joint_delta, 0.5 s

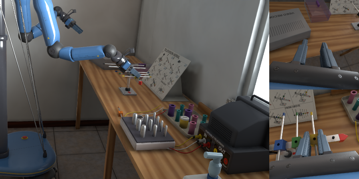R joints 43 11 94 27 -57 147, 565 -547 162, 78 -21 -58, -25 -97 0, 21. L joints 20 -2 132 42 -91 141, 503 210 284, 67 -47 -57, -58 -82 0, 34. Torso joints 735. Base. Camera -367 -1905 610, 53 79 -31, 84 -52 12

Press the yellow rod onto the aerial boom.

R500502502498492503513 L501500500501500499500 B500500500
